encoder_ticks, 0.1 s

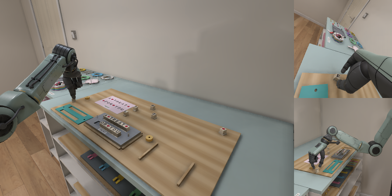R joints -81 21 98 21 -84 -29, 88 610 914, -2 5 -100, -41 91 6, 13, tips 19 34 149, 20 79 150, 8 52 90, -13 49 80. Torso joints 656. Base. Camera 558 -117 1220, -9 91 -40, 100 10 -1
1130,2290,3159,2284,1093,1719,13,19,34,149,20,79,150,8,52,90,-13,49,80,656,0,0,2048

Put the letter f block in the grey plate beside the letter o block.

1124,2284,3149,2281,1109,1718,13,19,33,149,20,79,150,8,53,89,-13,49,80,656,0,0,2048
